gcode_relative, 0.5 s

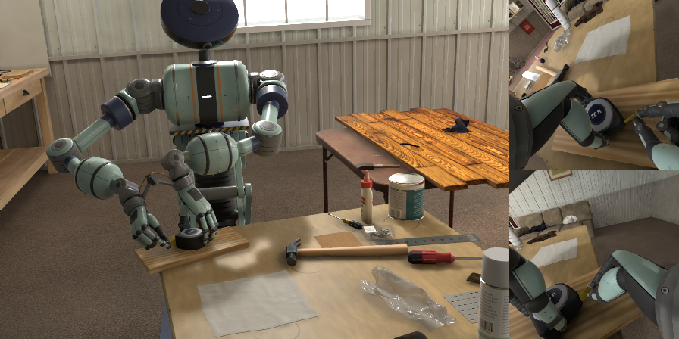R 615 -143 740, 20 68 -70, 96 -28 1, 0, tips 14 38 125, 17 52 125, 6 44 70, -10 41 62. L 581 -64 748, -11 -13 -99, -63 -75 17, 67, tips 18 -8 124, 21 -90 125, 4 -89 125, -12 -83 122. Camera 2137 18 1411, -95 6 -30, 8 99 -6

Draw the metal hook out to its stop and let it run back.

T1 G91 G1 X23.6 Y-21.2 Z0.4 A0.0 B0.0 C0.0 S0.6
T1 M100 (thumb) -1.4 -3.6 1.1
T1 M100 (index) -0.7 4.7 1.5
T1 M100 (middle) 0.0 1.1 -2.8
T1 M100 (ring) 0.0 1.0 -1.9
T2 G91 G1 X0.0 Y0.0 Z0.0 A0.0 B0.0 C0.0 S52.1
T2 M100 (thumb) -1.7 -0.2 0.5
